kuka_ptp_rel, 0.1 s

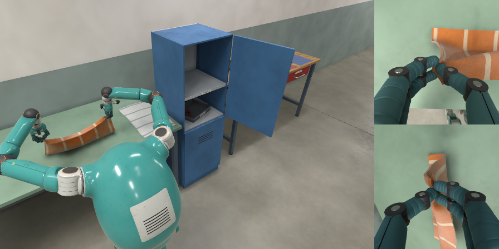R joints 116 55 -74 83 -98 82 55, 653 -143 994, 38 1 -92, -92 1 -38, 0, tips 0 -7 145, 12 4 146, -12 5 147. L joints 99 67 -54 85 -103 89 -52, 649 273 993, 37 1 -93, -3 -100 -2, 0, tips 0 6 145, 12 -5 148, -12 -4 146. Torso joints 410. Base. Camera -774 266 1908, 64 -50 -58, -61 -79 0

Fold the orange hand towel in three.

R: PTP_REL {A1 -1.02, A2 0.80, A3 0.05, A4 2.29, A5 0.19, A6 -0.28, A7 1.35}
L: PTP_REL {A1 -1.10, A2 0.92, A3 -0.14, A4 2.57, A5 0.09, A6 0.17, A7 1.40}
